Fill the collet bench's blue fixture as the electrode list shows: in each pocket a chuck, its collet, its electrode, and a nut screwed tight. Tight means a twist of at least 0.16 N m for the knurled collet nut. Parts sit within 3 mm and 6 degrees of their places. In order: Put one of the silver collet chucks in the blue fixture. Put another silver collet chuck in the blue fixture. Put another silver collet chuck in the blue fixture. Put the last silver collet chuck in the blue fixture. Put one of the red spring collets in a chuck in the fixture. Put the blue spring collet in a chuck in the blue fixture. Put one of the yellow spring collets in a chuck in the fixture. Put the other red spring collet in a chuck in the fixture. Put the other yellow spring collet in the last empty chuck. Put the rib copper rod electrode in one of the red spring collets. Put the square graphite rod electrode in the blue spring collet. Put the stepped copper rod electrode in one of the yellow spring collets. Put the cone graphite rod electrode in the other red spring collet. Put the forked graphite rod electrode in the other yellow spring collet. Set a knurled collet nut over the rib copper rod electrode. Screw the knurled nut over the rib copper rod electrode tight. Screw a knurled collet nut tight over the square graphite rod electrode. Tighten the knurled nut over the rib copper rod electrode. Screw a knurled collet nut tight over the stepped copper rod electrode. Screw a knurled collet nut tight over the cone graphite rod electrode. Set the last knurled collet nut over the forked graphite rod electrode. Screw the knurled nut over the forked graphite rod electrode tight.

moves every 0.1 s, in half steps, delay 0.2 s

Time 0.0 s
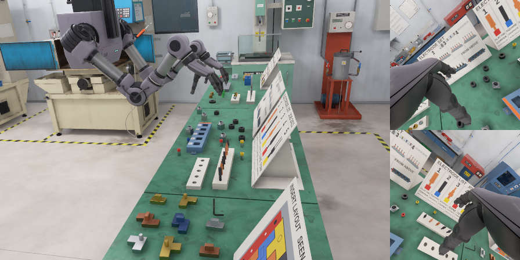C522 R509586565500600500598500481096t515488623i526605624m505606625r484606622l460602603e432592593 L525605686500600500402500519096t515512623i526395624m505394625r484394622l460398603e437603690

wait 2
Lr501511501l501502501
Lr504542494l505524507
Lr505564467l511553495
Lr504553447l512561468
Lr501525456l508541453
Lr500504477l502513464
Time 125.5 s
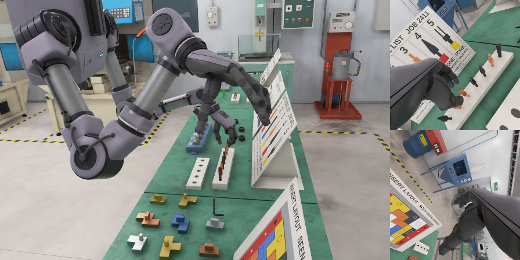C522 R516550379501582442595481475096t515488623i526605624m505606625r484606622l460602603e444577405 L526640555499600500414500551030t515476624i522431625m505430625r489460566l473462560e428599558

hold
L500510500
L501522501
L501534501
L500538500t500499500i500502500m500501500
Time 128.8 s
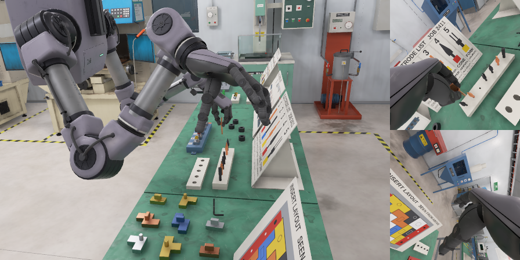C522 R516550379501582443595481475096t515488623i526605624m505606625r484606622l460602603e444577405 L523619572500600500414500551005t514465624i521443626m505447624r488458556l472460551e428597579

L480464602
L480472605
L482478606
L482486606
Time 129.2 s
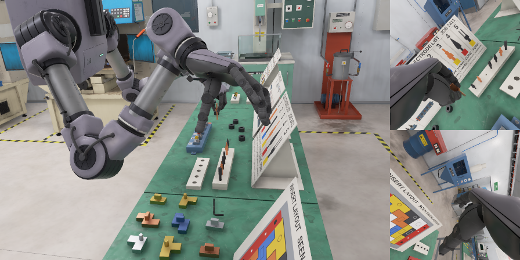C522 R516550379501582443595481475096t515488623i526605624m505606625r484606622l460602603e444577405 L519611594500600501414500552005t514465624i521443626m505447624r488458556l472460551e422585611

L480490607m500503499r500499500
L480496607
L480500607
L482506606
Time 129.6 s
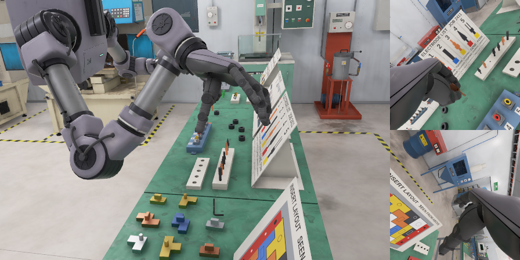C522 R516550379501582443595481475096t515488623i526605624m505606625r484606622l460602603e444577405 L515609616500600500414500552005t514465624i521443626m505447625r488457556l472460551e414561636

L482512606
L480522605
L480530602
L483538588
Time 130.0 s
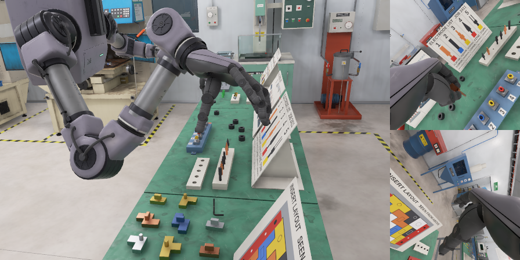C522 R516550379501582443595481475096t515488623i526605624m505606625r484606622l460602603e444577405 L511612640500600500414500551005t514465624i521443626m505447625r488457556l472460551e413544644

L486544576t503487496i499512495
L489548554
L494546534
L497536517
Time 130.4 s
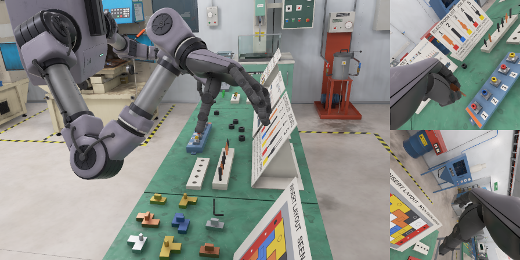C522 R516550379501582442595481475096t515488623i526605624m505606625r484606622l460602603e444577405 L508621656500600499414501551005t515465624i521443626m505447625r488457556l472460551e416551641

L500524506
L499514501
L500508500
Lm500502500
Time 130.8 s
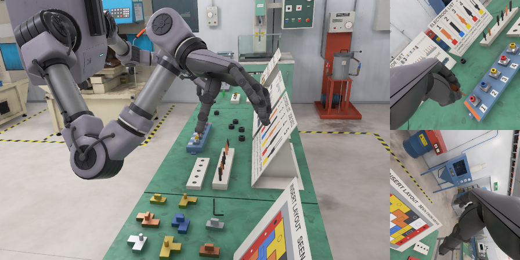C522 R516550379501582442595481475096t515488623i526605624m505606625r484606622l460602603e444577405 L507627658500600500414500551005t515465624i521443626m505447624r488457556l472460551e419556638

hold
hold
hold
hold
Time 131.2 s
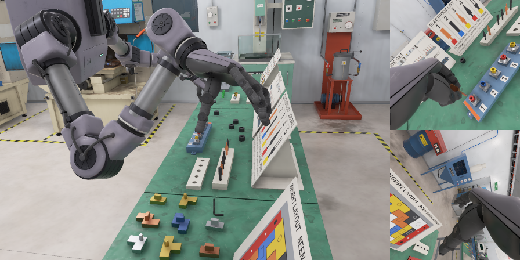C522 R516550379501582442595481475096t515488623i526605624m505606625r484606622l460602603e444577405 L507627658500600500414500551005t515465624i521443626m505447625r488457556l472460551e419556638

L496508499500500494500
L493518499499500490500
L493528499
L499532499
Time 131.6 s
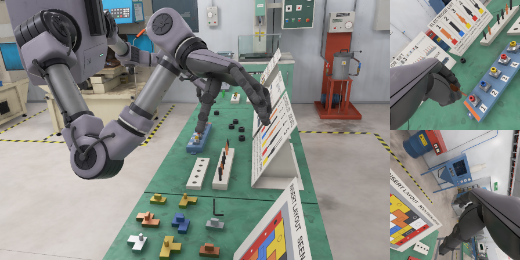C522 R516550379501582442595481475096t515488623i526605624m505606625r484606622l460602603e444577405 L507629658503600500414503551005t515465624i521443626m505447625r488457556l472460551e417556638

L501526499
L500522500
L499514501
L500510500
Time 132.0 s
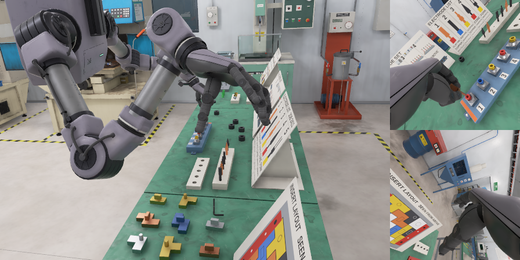C522 R516550379501582442595481475096t515488623i526605624m505606625r484606622l460602603e444577405 L507635658504600499414504551005t515465624i521443626m505447625r488457556l472460551e419561636

L500508500
L500506500
hold
L500502500
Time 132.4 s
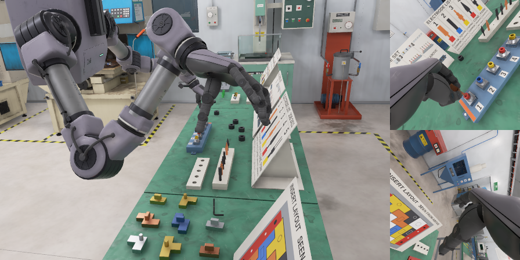C522 R516550379501582442595481475096t515488623i526605624m505606625r484606622l460602603e444577405 L507637658504600499414504551005t515465624i521443626m505447625r488457556l472460551e420562635

hold
L500500500
L500500500
L500506500
L500514500
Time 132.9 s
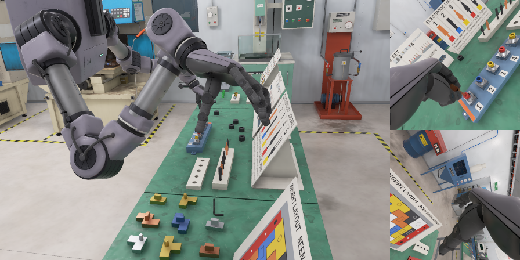C522 R516550379501582442595481475096t515488623i526605624m505606625r484606622l460602603e444577405 L507637658504600499414504551005t515465624i521443626m505447625r488457556l472460551e420562635

L500522500
L500526500
L500524500
L500520500
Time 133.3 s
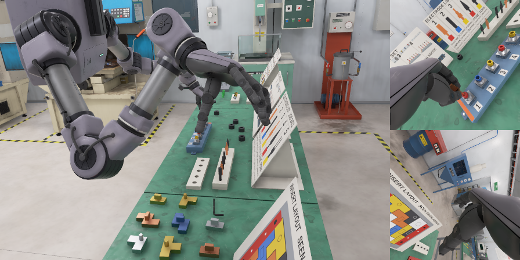C522 R516550379501582442595481475096t515488623i526605624m505606625r484606622l460602603e444577405 L506641658504600499414504551005t515465624i521443626m505447625r488457556l472460551e422565632

L501514501
L500508500
L500504500
hold
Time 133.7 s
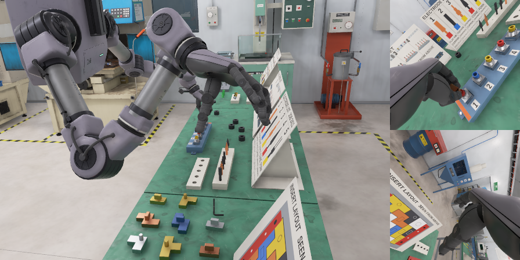C522 R516550379501582442595481475096t515488623i526605624m505606625r484606622l460602603e444577405 L507644658504600499414504551005t515465624i521443626m505447625r488457556l472460551e424567630

hold
L500500500500498500500t501490497i499509497m500501499
Lt500497499i500503499
L499500501500498500500t500501500i500499500m500499500
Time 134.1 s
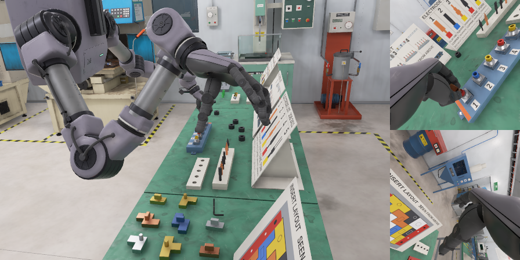C522 R516550379501582442595481475096t515488623i526605624m505606625r484606622l460602603e444577405 L507645658504600499414504551005t515465624i521443626m505447625r488457556l472460551e424567630

hold
L500500500t500501500i500499500m500499500
Lt500501500i500499500m500498500
Lt500503500i500497500m500496500
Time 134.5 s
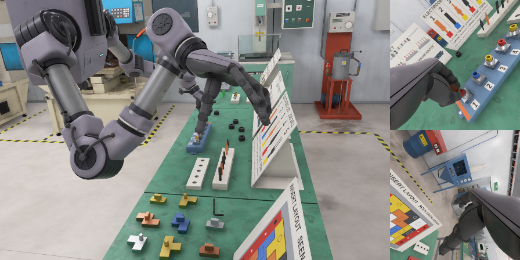C522 R516550379501582442595481475096t515488623i526605624m505606625r484606622l460602603e444577405 L506645658504600499414504550008t515467624i521442626m505446625r488457556l472460551e423567631

L500494500t500507500i501493499m500490500r500501503l500501502
L500482500t501509500i501491499m500487500r500502506l500502505
L500464500i501492500m500489500r500503507l501502506
L500448500r500502506l500501505
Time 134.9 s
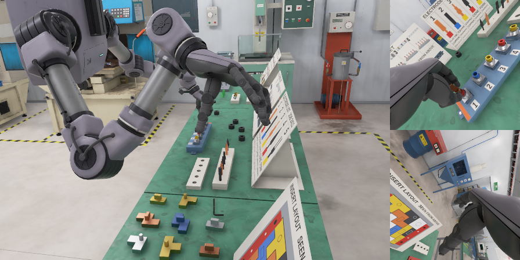C522 R516550379501582442595481475096t515488623i526605624m505606625r484606622l460602603e444577405 L507644658504600499414504550018t514471624i522437625m505439625r488457557l472460552e422566631

L500442500t500501500r500501504l500501504
L500446500t500499500r500500503
L500458500t500499500
L500474500
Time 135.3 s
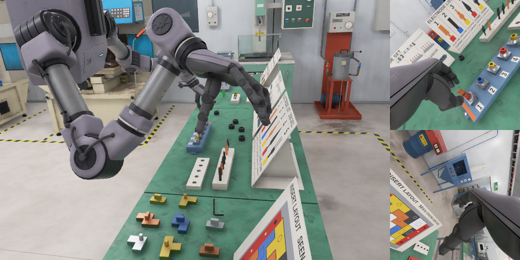C522 R516550379501582443595481475096t515488623i526605624m505606625r484606622l460602603e444577405 L507633658504600500414504550031t515477624i522431626m505431625r489460564l473462559e417558638

L500486500
hold
hold
hold
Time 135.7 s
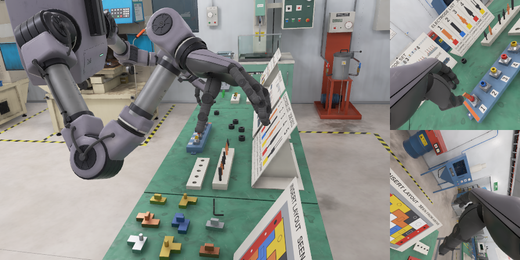C522 R516550379501582442595481475096t515488623i526605624m505606625r484606622l460602603e444577405 L507628658504600500414504550030t515476624i522431626m505431625r489460566l473463559e416554640

B497497496
B488489483
B477478467
B469469455
B466467452
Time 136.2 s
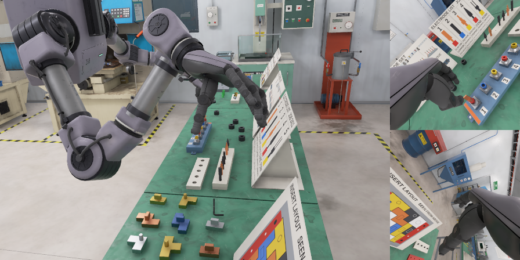C522 R509550373499582443594481472096t515488623i526605624m505606625r484606622l460602603e435577399 L509627652504600499415504553030t515476624i522431626m505431625r489460566l473463559e418554634

B471472459
B481482473
hold
hold
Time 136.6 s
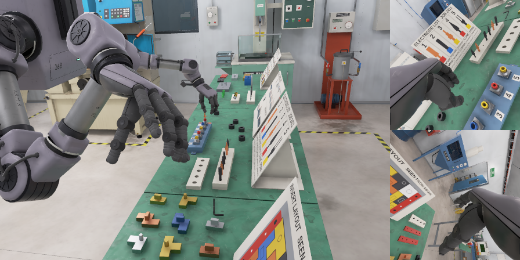C522 R476550346492582443590481460096t515488623i526605624m505606625r484606622l460602603e408577384 L512628623504600499423504564030t515476624i522431626m505431625r489460566l473463559e420554619

hold
hold
hold
hold
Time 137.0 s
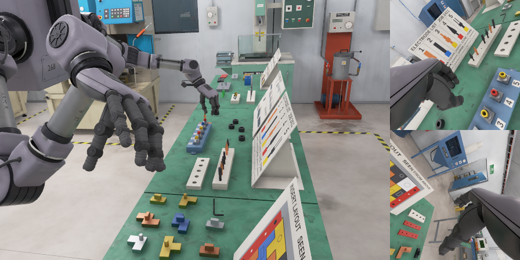C522 R475550346492582443589481460096t515488623i526605624m505606625r484606622l460602603e408577384 L512628623504600499423504564030t515476624i522431626m505431625r489460566l473463559e420554620

L500490489
L500484472500498500500
L503482446
L504482422499496501500
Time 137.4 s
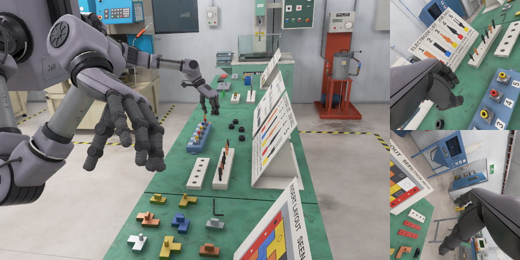C522 R475550346492582443589481459096t515488623i526605624m505606625r484606622l460602603e408577384 L512626621504600499423504564030t515476624i522431626m505431625r489460566l473463559e419553621

L506486404
L504492394501496501500
L504496388501496501500
L506496384500496500500
